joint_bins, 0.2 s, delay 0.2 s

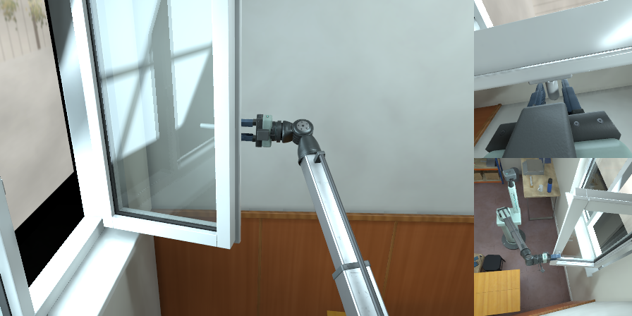R joints -19 123 324 324 79 -73 -146, 969 534 1618, 2 100 1, 0 -1 100, 35. Camera -317 407 2099, 91 8 -41, 9 -100 0

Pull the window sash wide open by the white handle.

133 129 127 127 128 125 128 140
